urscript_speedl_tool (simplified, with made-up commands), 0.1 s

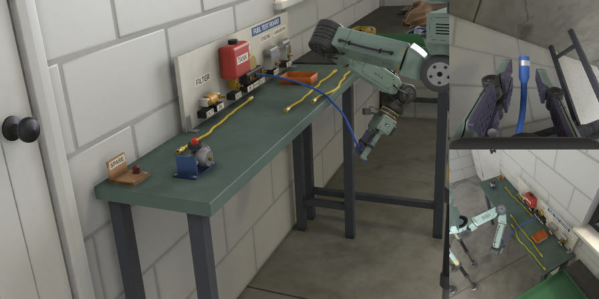R 406 747 1846, -61 75 -23, 15 -18 -97, 31. Base. Camera 1361, -3 35 94, 100 9 0

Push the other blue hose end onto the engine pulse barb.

speedl(in_tool([0.000, 0.000, 0.000, 0.00, 0.00, 0.00]), a=5)
rq_move(255)
set_base([0.000, 0.000, 0.00])
